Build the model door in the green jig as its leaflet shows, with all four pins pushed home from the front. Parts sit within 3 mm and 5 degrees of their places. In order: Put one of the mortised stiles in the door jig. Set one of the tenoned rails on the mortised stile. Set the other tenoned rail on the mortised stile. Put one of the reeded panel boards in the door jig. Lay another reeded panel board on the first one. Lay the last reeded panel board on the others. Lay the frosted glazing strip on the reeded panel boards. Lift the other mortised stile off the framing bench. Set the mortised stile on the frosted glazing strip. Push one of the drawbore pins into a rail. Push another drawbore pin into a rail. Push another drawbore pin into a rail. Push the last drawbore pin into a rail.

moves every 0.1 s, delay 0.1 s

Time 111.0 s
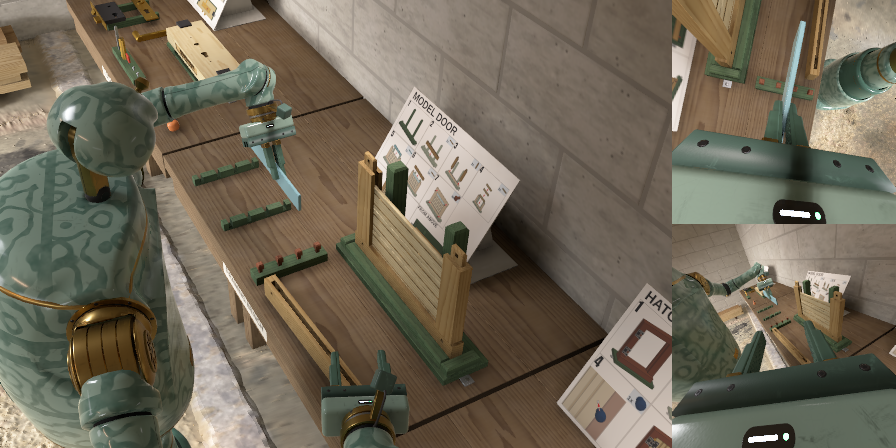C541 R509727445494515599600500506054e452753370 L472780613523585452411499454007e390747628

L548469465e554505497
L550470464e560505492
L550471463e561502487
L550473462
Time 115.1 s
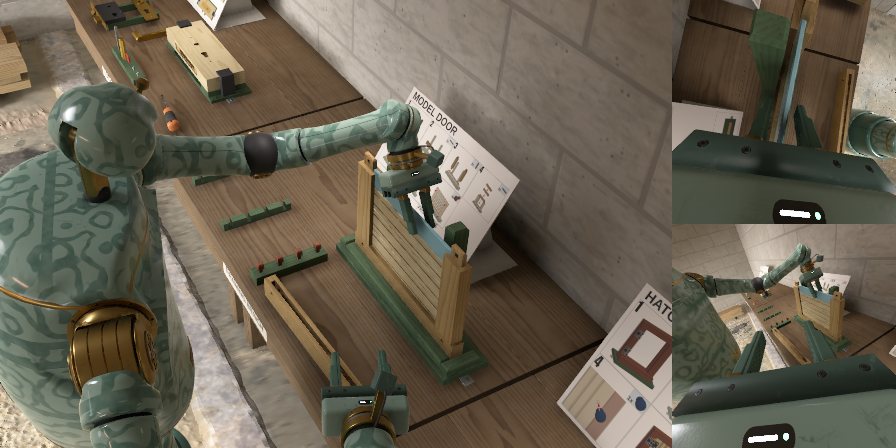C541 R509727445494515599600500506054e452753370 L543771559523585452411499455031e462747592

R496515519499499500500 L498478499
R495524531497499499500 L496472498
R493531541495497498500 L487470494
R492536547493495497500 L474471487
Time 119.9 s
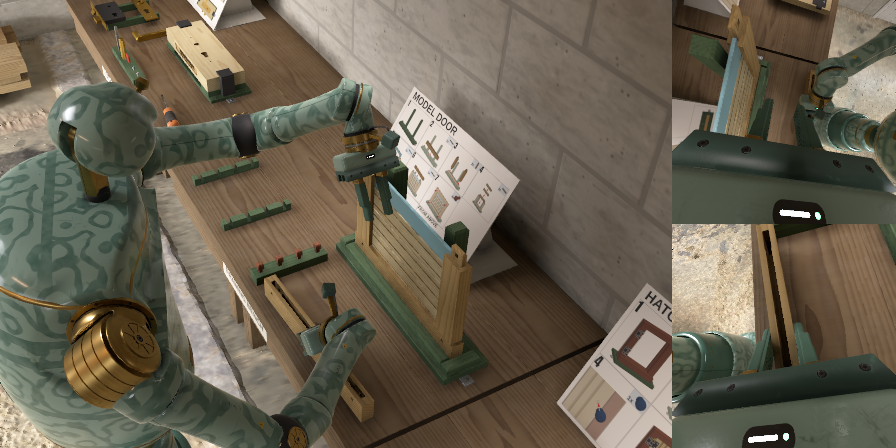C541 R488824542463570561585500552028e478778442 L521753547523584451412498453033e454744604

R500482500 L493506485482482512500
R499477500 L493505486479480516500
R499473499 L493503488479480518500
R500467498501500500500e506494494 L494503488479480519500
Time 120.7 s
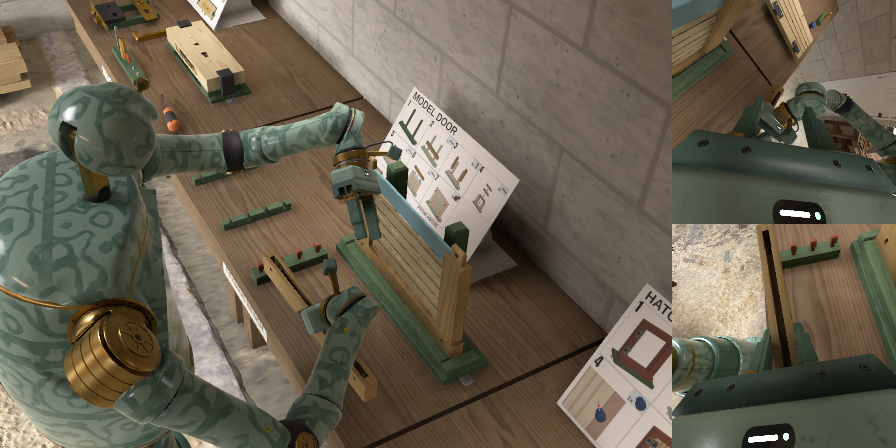C541 R489802539463566566585495552028e483774435 L516757537521561424459434436055e446756606

R514444462532501499500 L493502488479487524500e489516497
R516447459533502498500e471515460 L493502489480489524500
R518448456533504497500 L494502489480490525500
R520450453533505497500 L494503489480491526500
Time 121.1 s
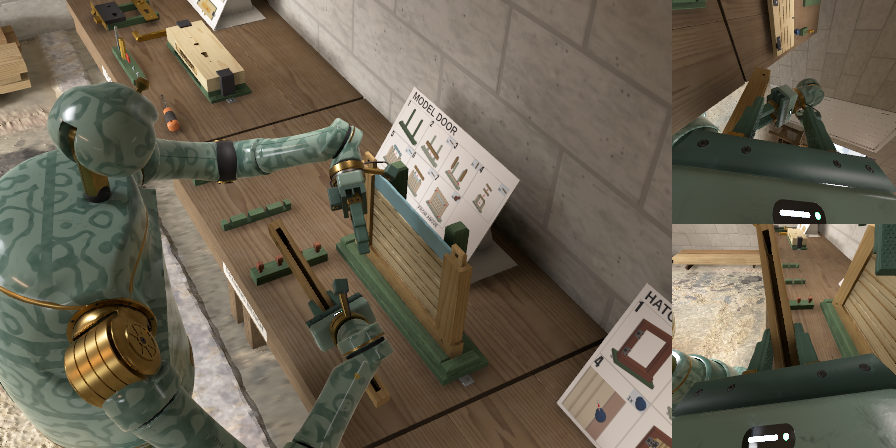C541 R495779524465532588585472544028e474778416 L513758532519544412498411455055e441762605

R520450453532507496500 L494502489480492527500
R518454457527506497500 L494502489480494528500
R515460463520505498500 L494502489481495528500
R511470476512503499500 L494502490481497528500
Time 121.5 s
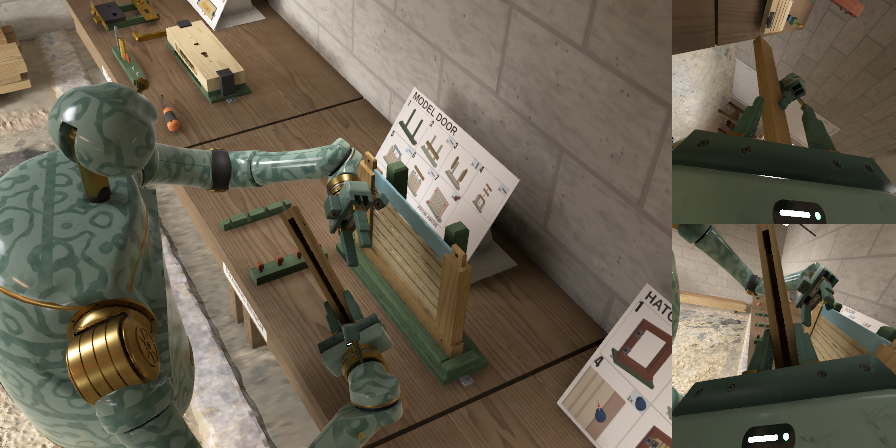C541 R503759505473493596586453520028e463782407 L511759528516524404539409484055e437767604

R506478490506502499500 L494502489481499529500
R499485509 L494501488482501529500
R494490523 L495501486483501527500
R493494525 L496501487487501520500
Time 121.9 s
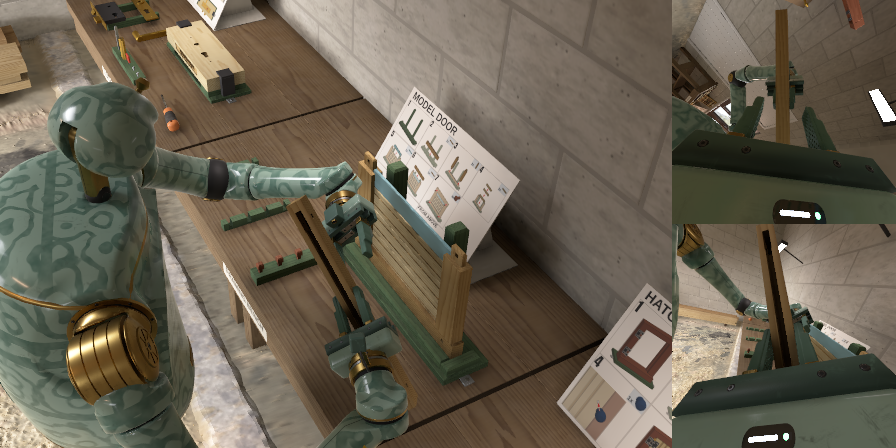C541 R506749500476483596586450512028e463782406 L509759523512504401574433506055e435771602

R495496519 L497501488493501512500
R497497511 L499500491497501505500
R498499506e499503507 L499499495
L499500498500500500500
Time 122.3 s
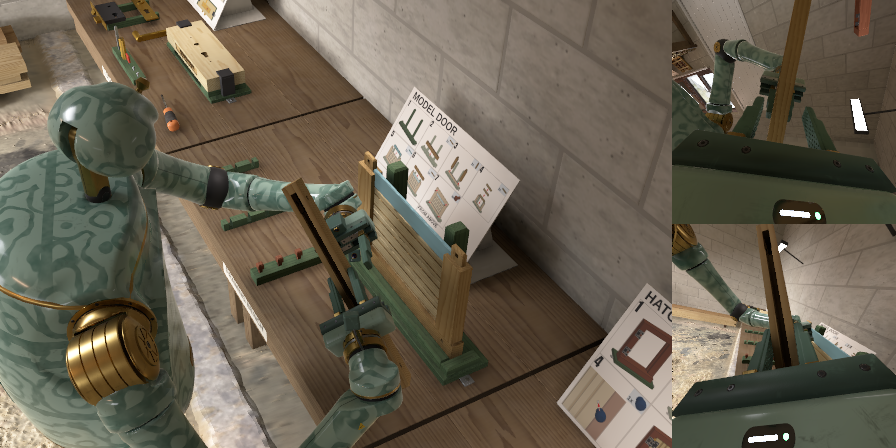C541 R504748508476483596586450512028e465783411 L508760518510494401586451512055e435773599

R499499501 L499500499500500500500
hold
L500499500
hold
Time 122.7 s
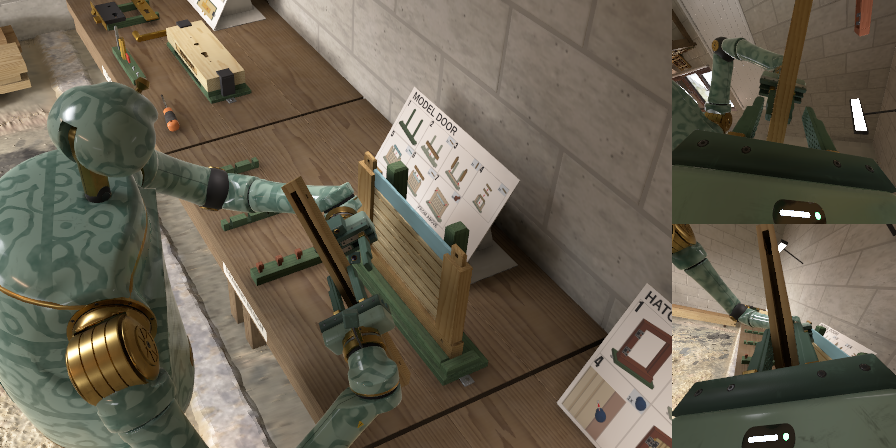C541 R504748509476483596586450512028e465784413 L508760517510493401586451512055e435774598

hold
L500499494
L501498486
L501498479
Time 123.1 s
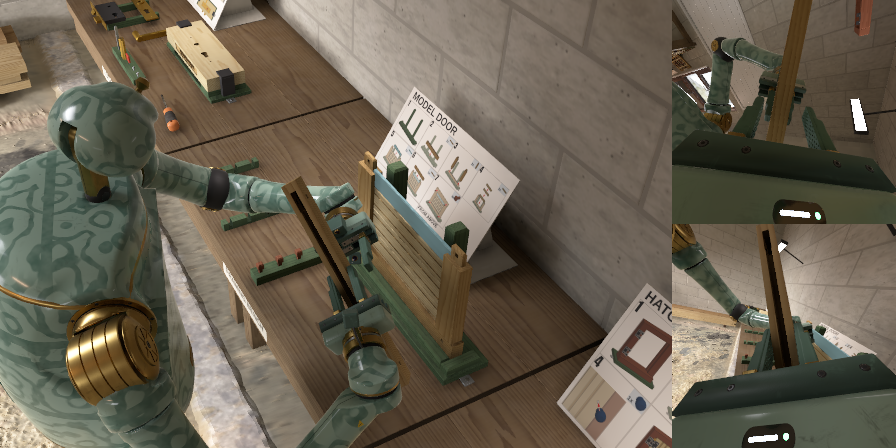C541 R503748509476483596586450512028e465784413 L508760516510493401586451512055e436774598

L502497476
L502497476
L502498479
L501499485
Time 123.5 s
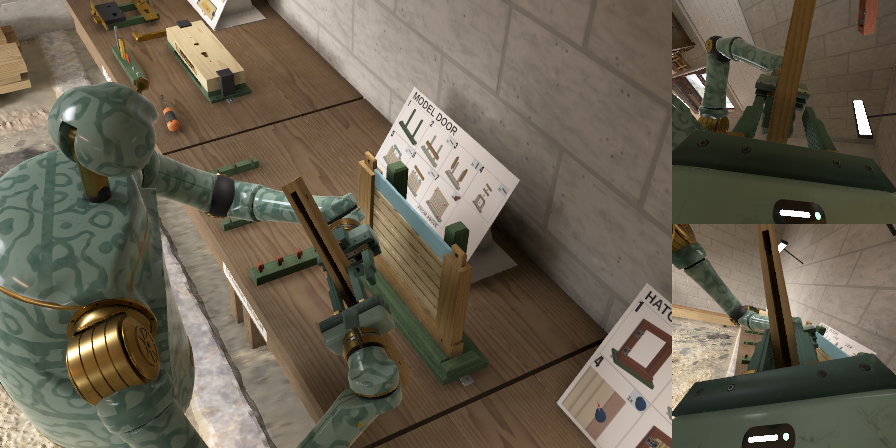C541 R504748509476483596586450512028e465784413 L509759506510493401586451512055e439774593

L500499490
hold
L499499498
hold
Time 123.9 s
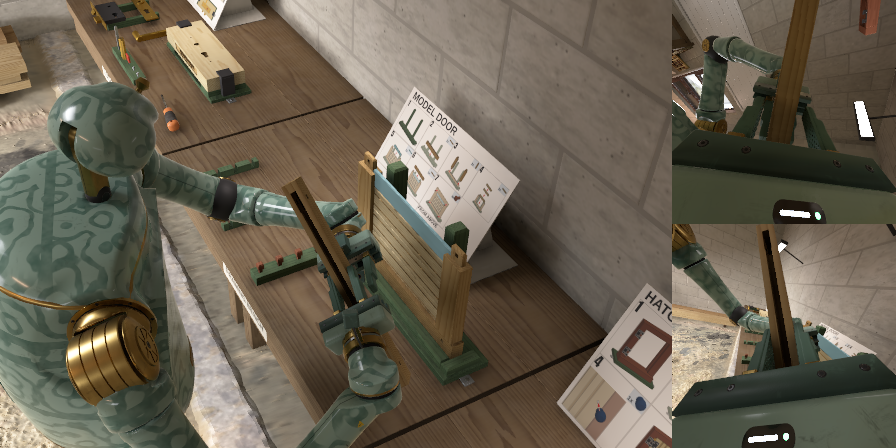C541 R504748509476483596586450512028e465784413 L509758503510493401586451512055e441775591

L500500500500500500460
L500500500500500500460
L499499500500500499460
L499499500499500500472
hold
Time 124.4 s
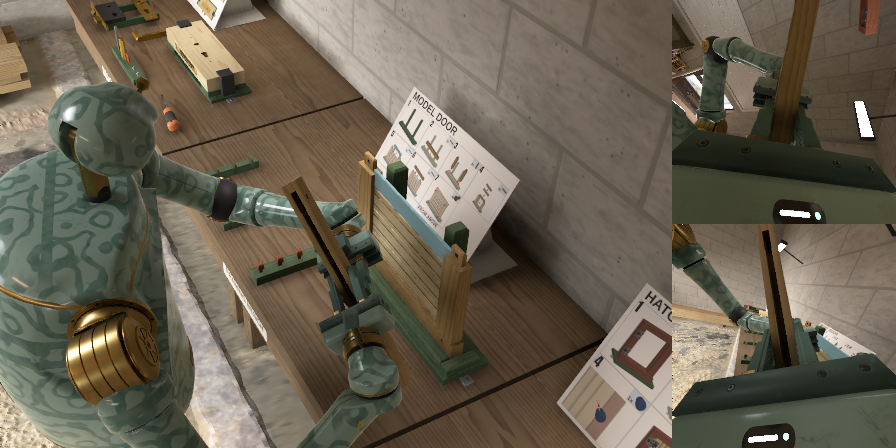C541 R504748509476483596586450512028e464784413 L509759503510493401586450512028e441775591

L500499500500500500500
hold
hold
L499499500
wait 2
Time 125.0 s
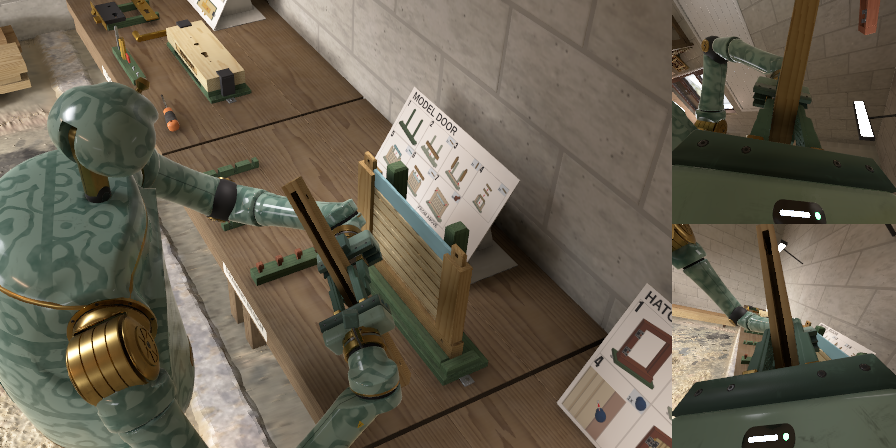C541 R504748509476482596586450512028e464784413 L509759503510493401586451512028e441775591

R499500500500500501526
hold
hold
hold
R500500496 L499499504
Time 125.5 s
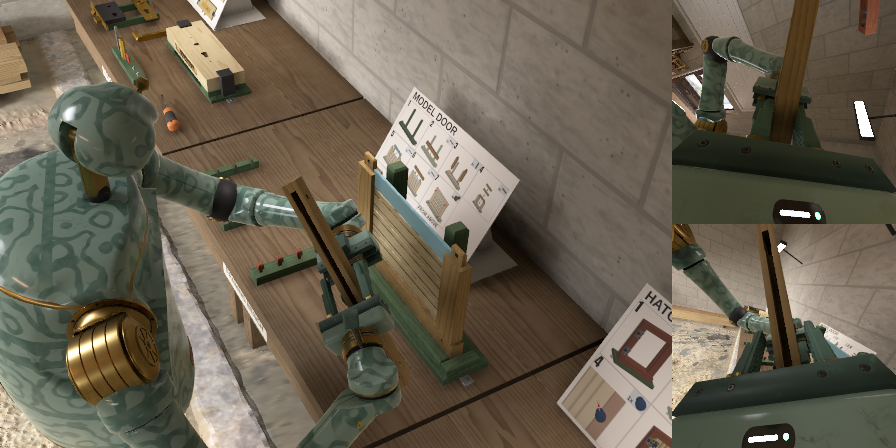C541 R503748509477482596586451512054e464784413 L509759503510493401586451512028e441775591

R502501490 L498500511
R505503479 L497500519
R508505466 L497500524
R510507456 L496500526503500495500
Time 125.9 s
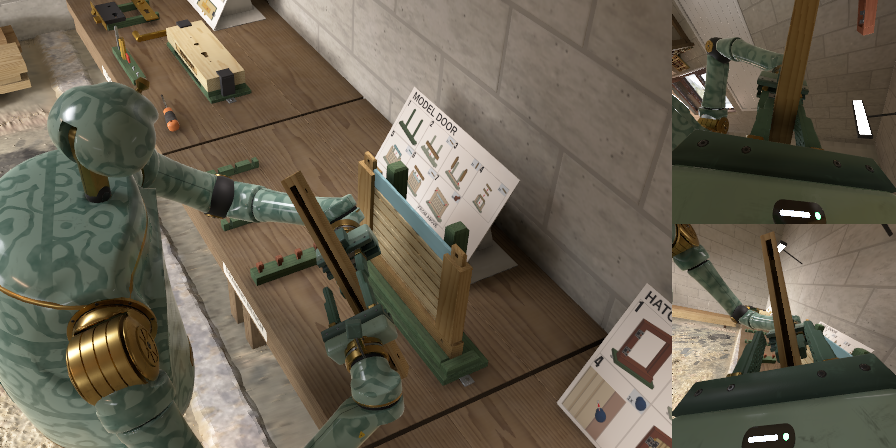C541 R505749502477482596586451512054e463783410 L509759509510493401586451512028e439775593

R511508452 L496500526508499487500
R509511451496500502500 L496499525512498480500
R506515453489501507500 L497498521515499475500
R503519454482503512500 L498496517518500472500e498491511
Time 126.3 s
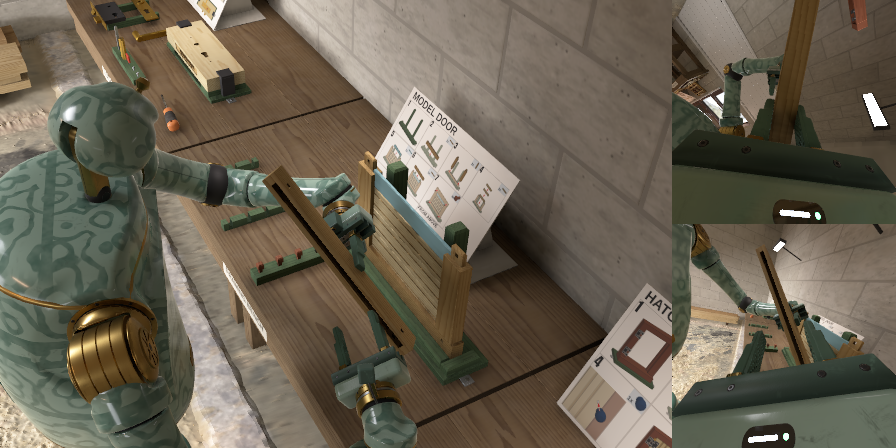C541 R509753483478486596588454513054e460779398 L507759519512503401573432507028e435772600

R501522454478505515500 L499496516519501472500
R499524454477507517500 L500496515519503473500
R498524454476509518500 L502494516519505473500
R499523455478510516500e481466467 L503493515519506473500
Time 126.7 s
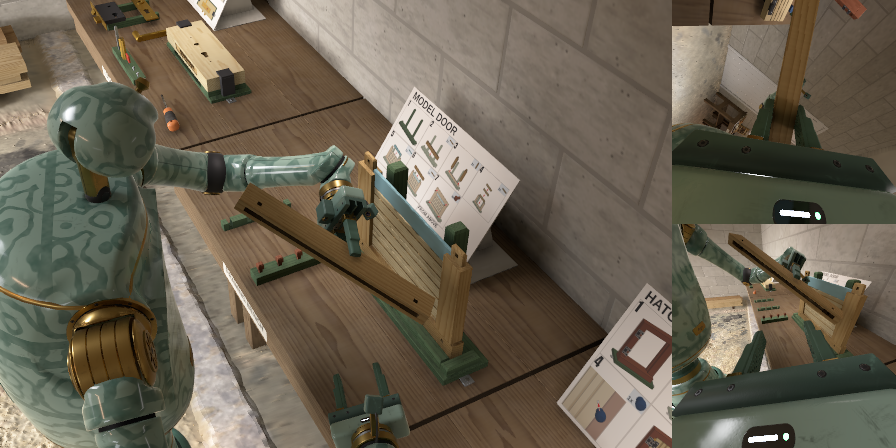C541 R510763463487512598597479516054e453768380 L508758526516524404539410484028e435768605

R499520458482509513500 L504493515519508474500
R499516467487507509500 L506494514520509475500
R499510478493503505500 L507494514520510475500
R499506487497501502500 L507495514520511476500
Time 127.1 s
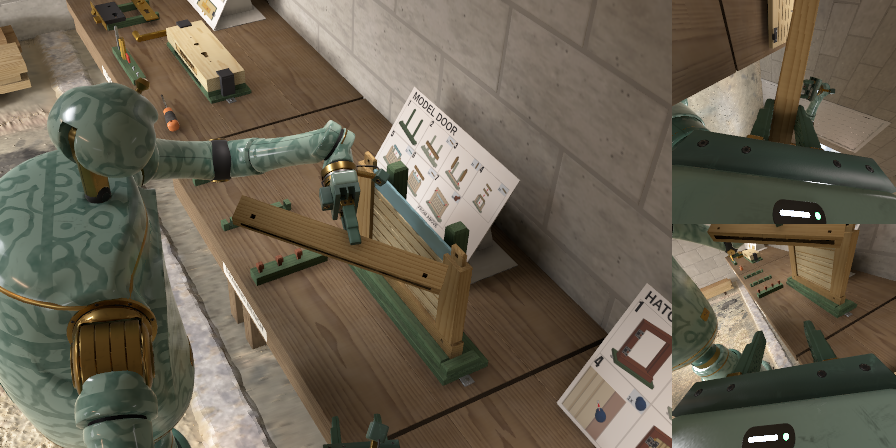C541 R509770448494533594600499506054e446755369 L510756532519544412500411455028e438762607

R499503494 L508494515521513477500
R499501497 L509494514521514478500
L510494514521515479500
R500500499 L510495514521517480500
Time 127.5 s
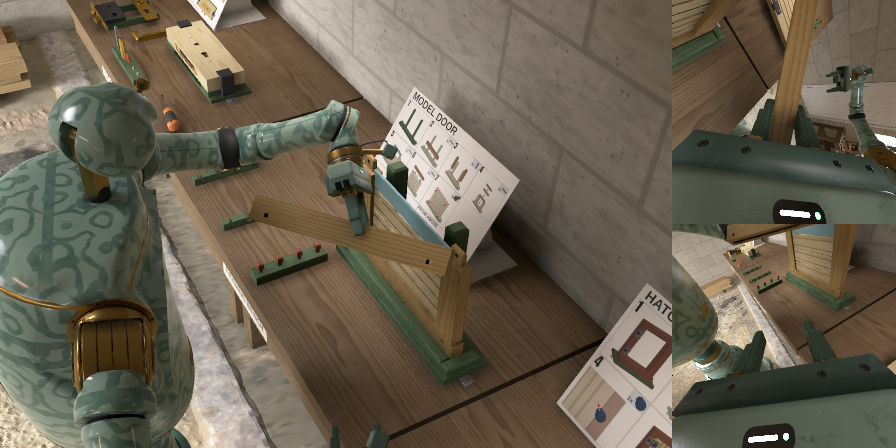C541 R509772445494534594600500506054e445753368 L514754538521561424461434436028e444755608

L510495514521518481500
L510494514520518482500e514487493
L511494514521519483500
L512494515521520484500
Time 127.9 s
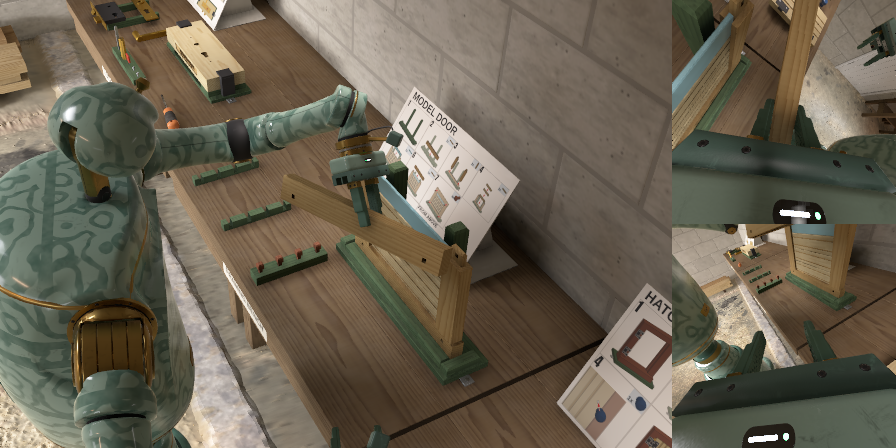C541 R509772445494534594600500506054e445753368 L518753544521576439429469437028e450748606

L515493516520520486500
L519492519515516490500
L523490520509509495500
L529490523
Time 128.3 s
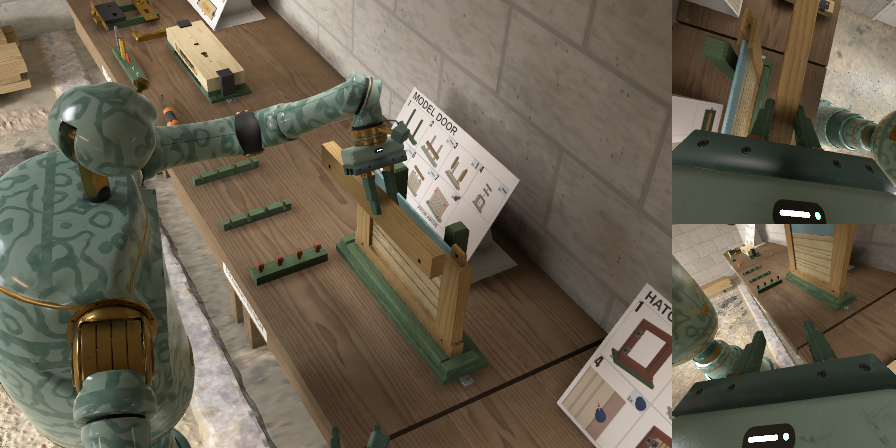C541 R509772445494534594600500506054e445753368 L525750551522586453411497454028e456741603

L537490527501500499500
L535494525
L524499518
L513501510
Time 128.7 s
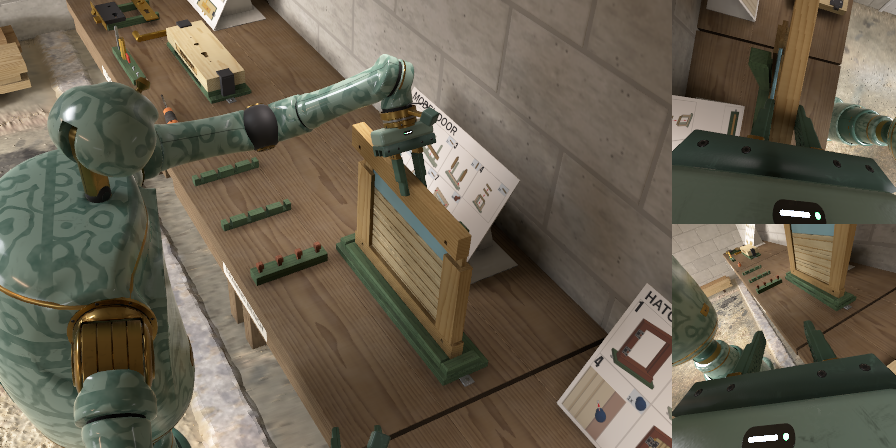C541 R510772445494534594600500506054e445753368 L539748561521587454410499456028e463733596

L506501505
L502500501
hold
hold
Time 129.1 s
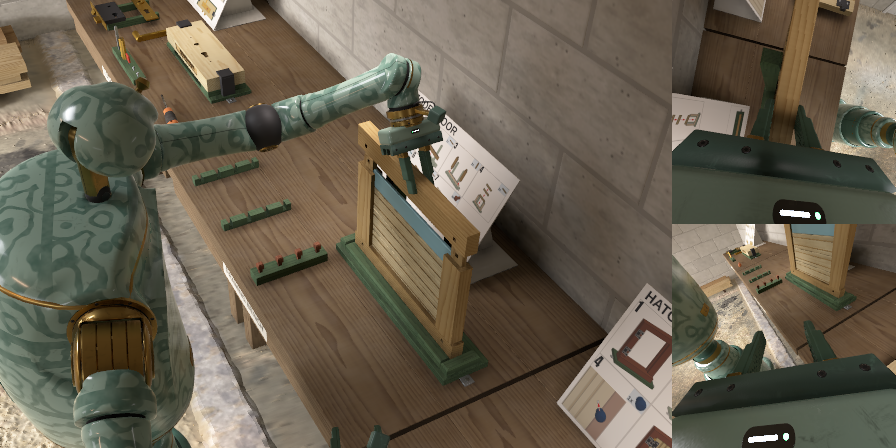C541 R509772445494534594600500506054e445753368 L542749562522586455411499455028e465732594

L499499500
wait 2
L499503500
L499506500500499500500
L499507500
L499506500
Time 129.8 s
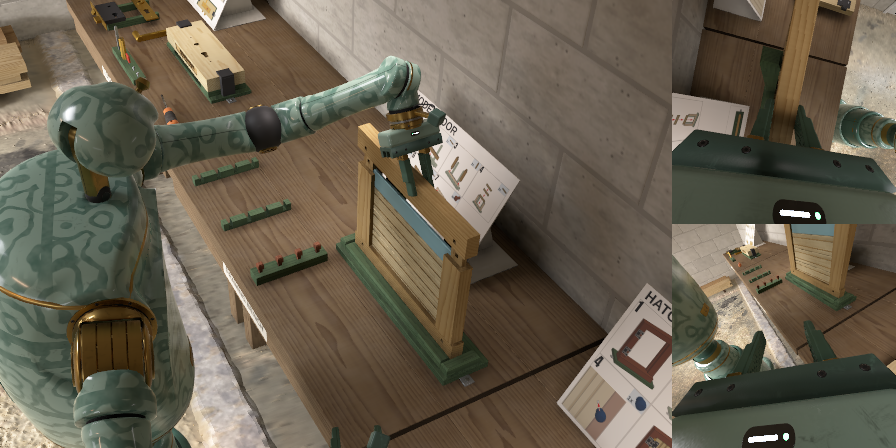C541 R509772445494534594600500506054e445753368 L542750562522586455411499455028e464733595

L499506500
L499505500
L499506500
L499508500
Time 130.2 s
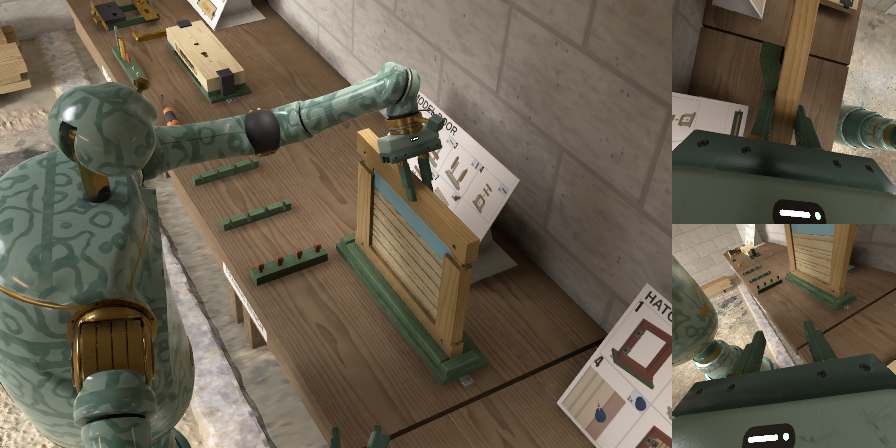C541 R509772445494534594600500506054e445753368 L542753562522586455411499454028e464735595

L499509500
L500509501
L500509501
L499508500
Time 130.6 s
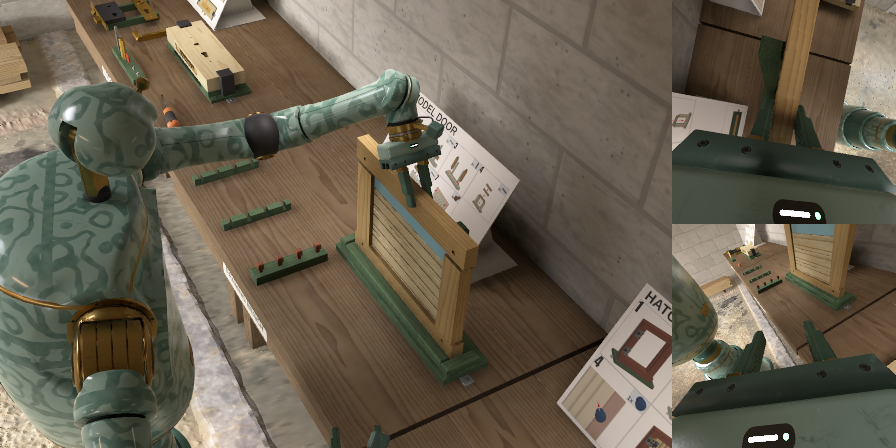C541 R509772445494534594600500506054e445753368 L542757562523586455411499454028e463738595

L499504500
hold
hold
L500502500500500500526
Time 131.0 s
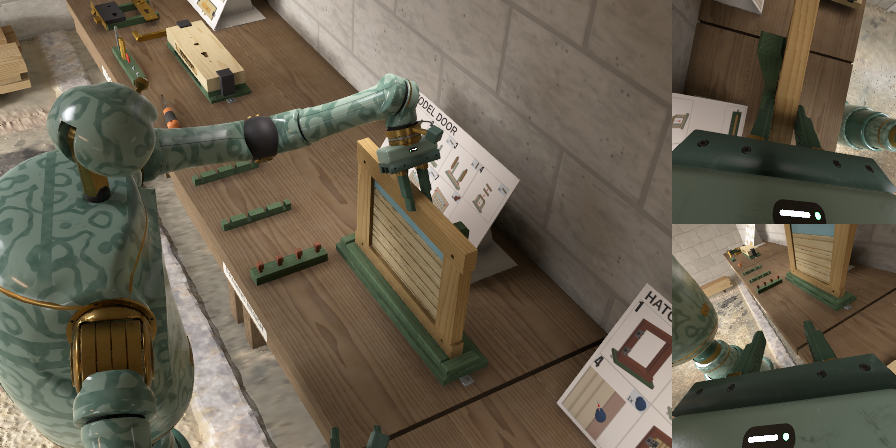C541 R509772445494534594600500506054e445753368 L542759562523586455411500455028e463739595

hold
hold
hold
L499498500
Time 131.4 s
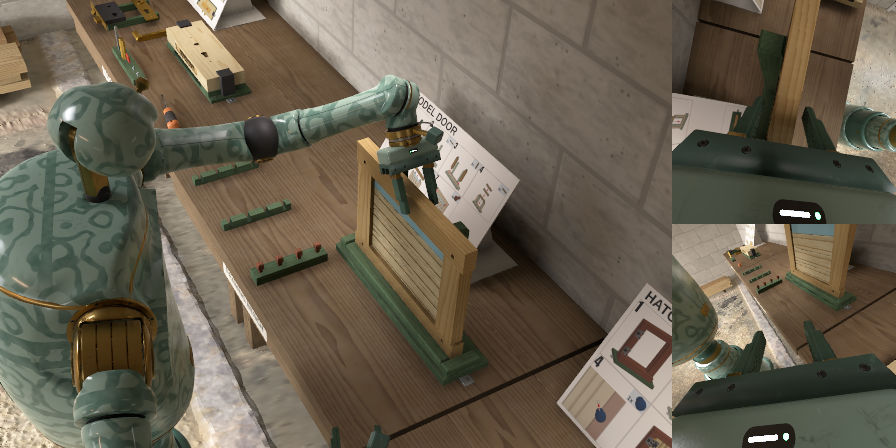C541 R510772445494534594600500506054e445753368 L542760562523586455411500455054e463739595

L498490502
L497481504
L496472507e502486502
L495469509499500500478
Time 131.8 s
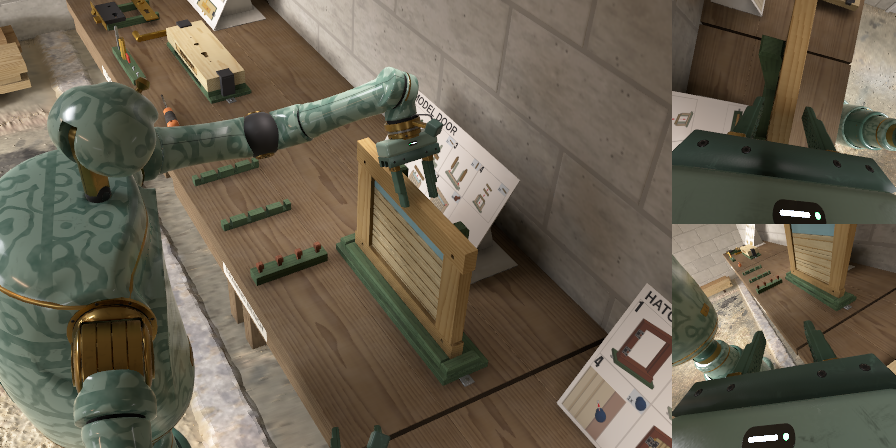C541 R509772445494534594600500506054e445753368 L541755563523586455411500455054e463737595

L495474510496497499500
L496483514493493498500
L494485523487487496500
L491479533482482494500
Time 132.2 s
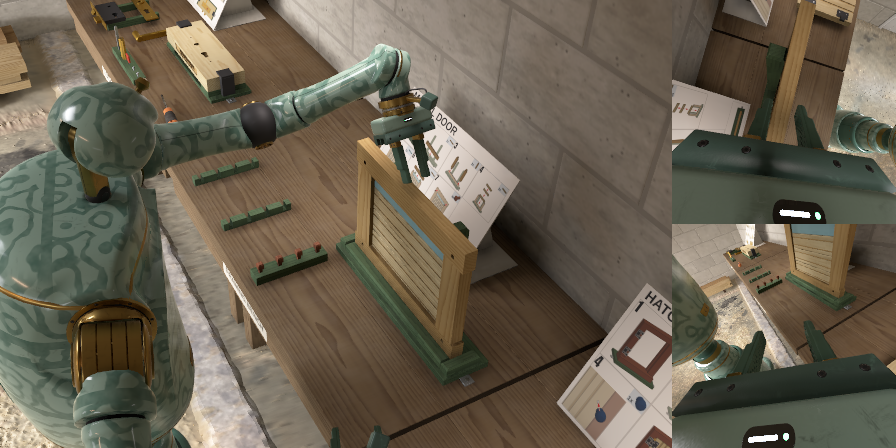C541 R509772445494534594600500506054e445753368 L540745569528582451414498449032e461733599

L486474542479478492500
L483469548479475491500
L480467552480474490500
L478467553481474489500e456518525
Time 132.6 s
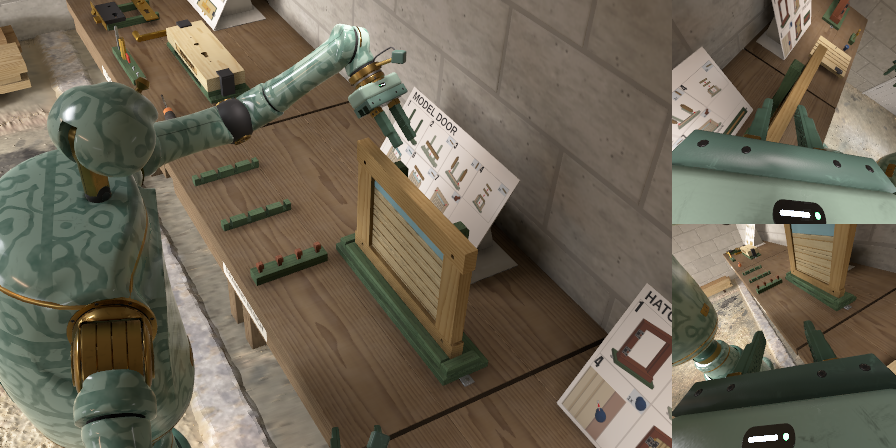C541 R509772445494534594600500506054e445753368 L534734587554562443435488425032e447740612

L476469553483473489500e455518521
L475473551483472490500e454516518
L475481547483471492500e454516514
L475490544483471494500e455517509
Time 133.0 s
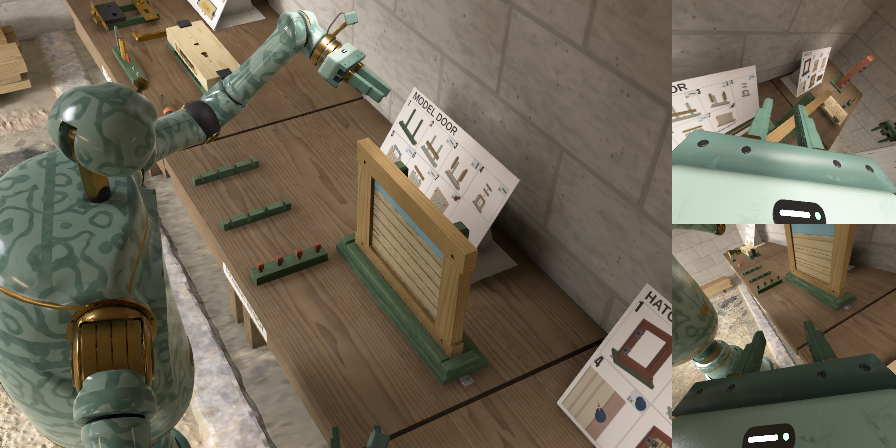C541 R509772445494534594600500506054e445753368 L525722609582539458467474409032e428747622

L476505538481473497500e458520503
L477519533478475500500e461522498
L479534525475479504500e465524494
L481545517473482508500e469523491
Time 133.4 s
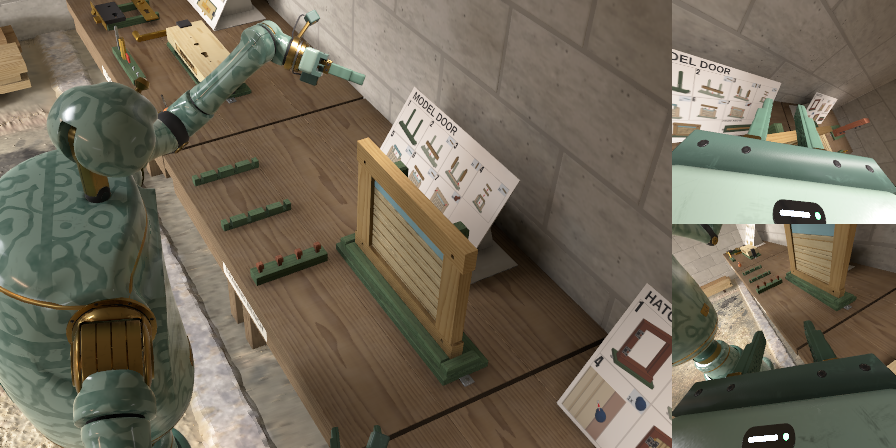C541 R509772445494534594600500506054e445753368 L514726625594529483501448415032e410755624

L482555508472485511500e472522489
L482559501471488513500e475519489
L481562495471490516500e476516490
L480561491471491517500e477511491
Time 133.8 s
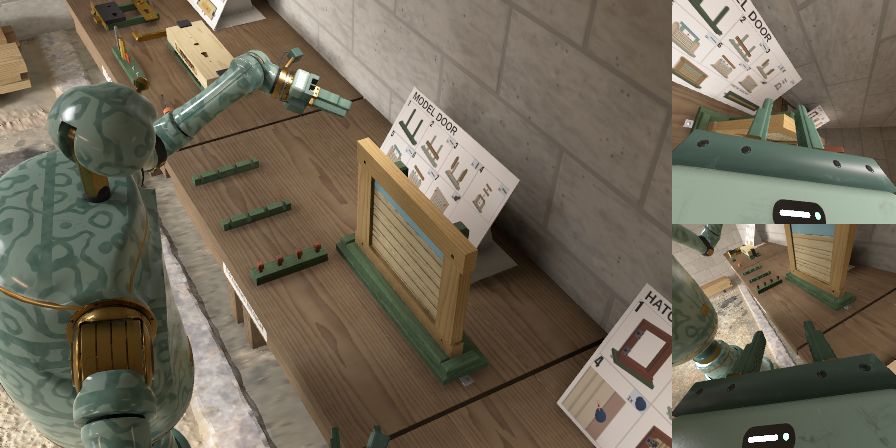C541 R509772445494534594600500506054e445753368 L506748628592539489527421445032e398764619

L478560485471493518500e477508492
L475558482472494518500e478506493
L473555479472494519500e478503494
L472552476472494520500e479501495
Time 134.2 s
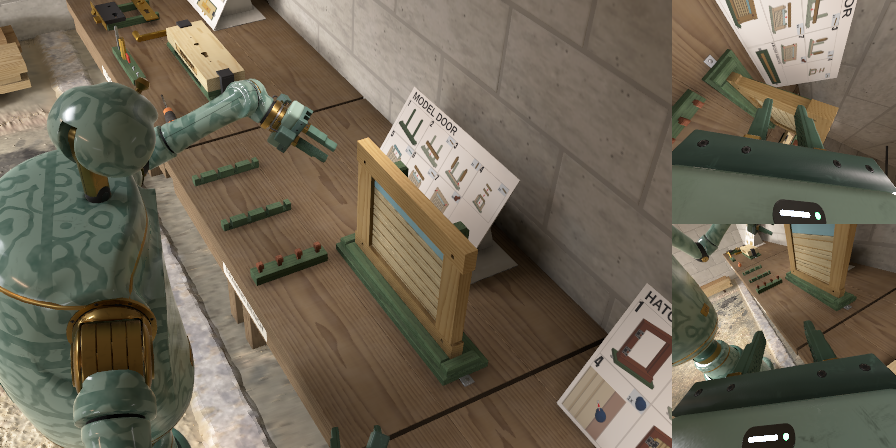C541 R509772445494534594600500506054e445753368 L496773622581555479552416484032e388768616

L470549474473494521500e480498496
L468547473474494521500e480497497
L465543472474495521500e481495498
L463540471474495522500e482495498
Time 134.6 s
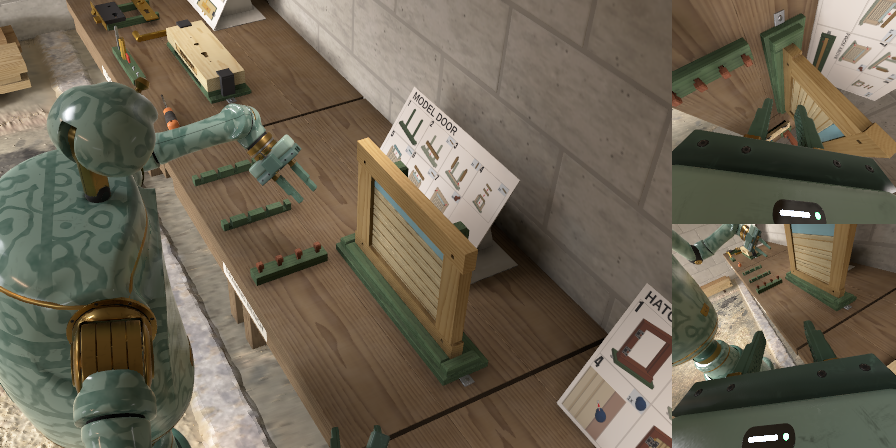C541 R509772445494534594600500506054e445753368 L483793611566565462574436520032e380768613

L461536470475495523500e483493499
L461533470477495523500e484492500
L462528472478495522500e486491500
L465522475481495520500e488492500
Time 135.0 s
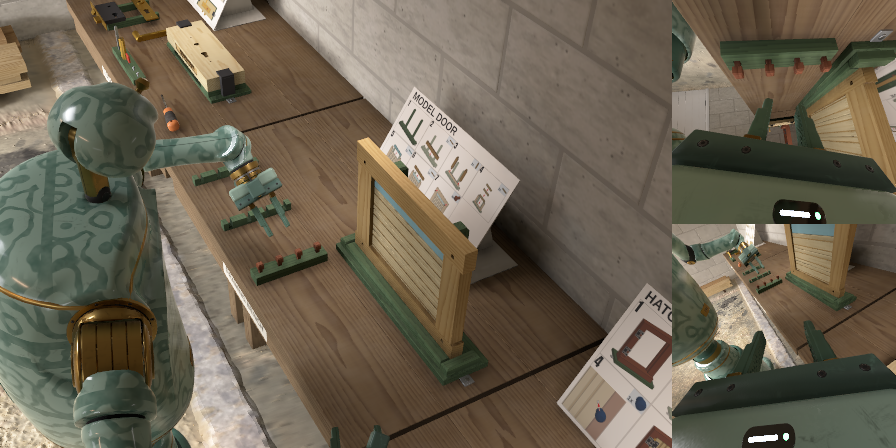C541 R509772445494534594600500506054e445753368 L467808598548567443586474543032e372766613

L474514482486497515500
L484508489492499509500
L492503495496500504500
L496502497498500502500
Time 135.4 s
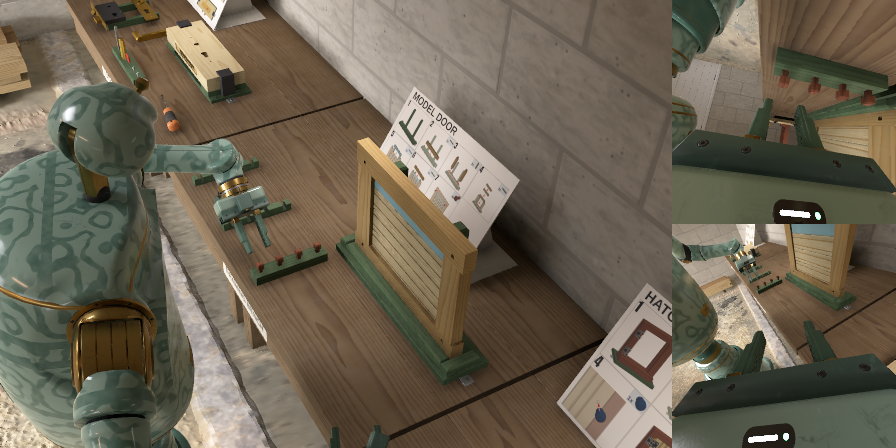C541 R509772445494534594600500506054e445753368 L457813592539564433587499549032e368763613

hold
hold
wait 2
L501504498
L502510496
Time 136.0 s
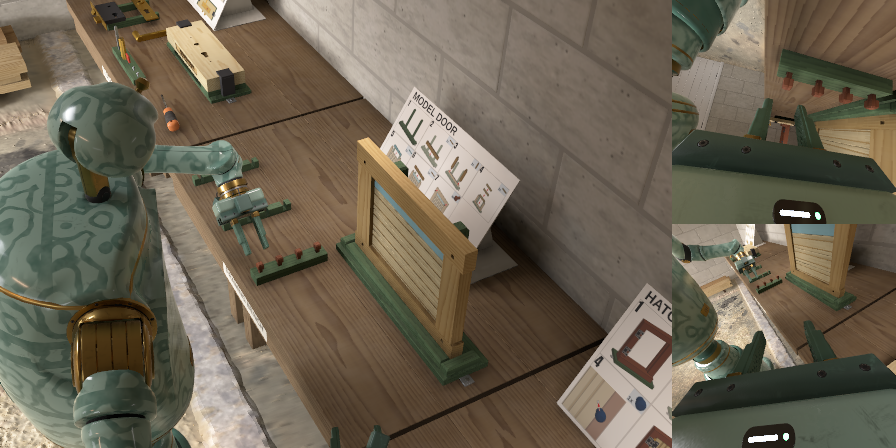C541 R509772445494534594600500506054e445753368 L457813591538563433587500549032e368763613

L503516495
L503518495
L502514495
L502509497500500500468
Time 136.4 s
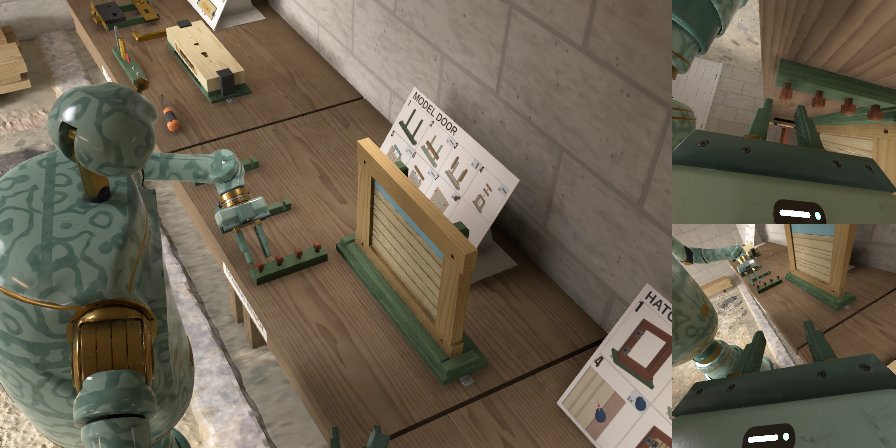C541 R509772445494534594600500506054e445753368 L458819589538563432587500549032e369766611

L501504498
hold
hold
hold
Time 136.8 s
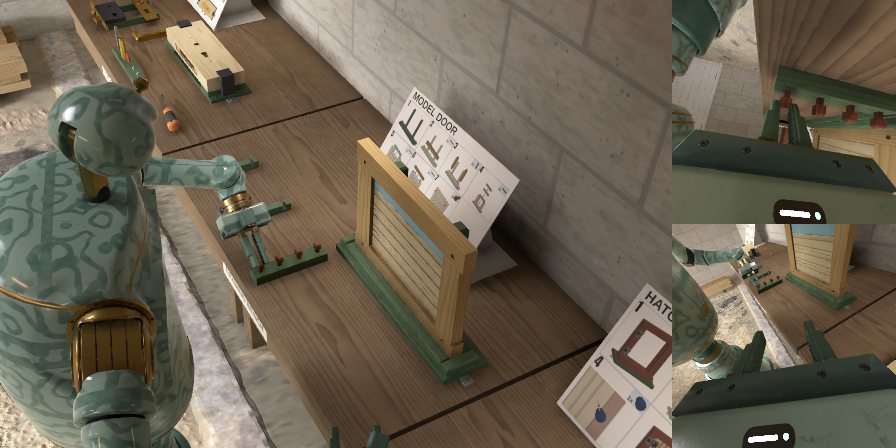C541 R509772445494534594600500506054e445753368 L459821588538563432587500549013e370768610

hold
L499499500
L500493500
L500485500e498494504
L500479500e497491505
L500475499501501500500e496488507
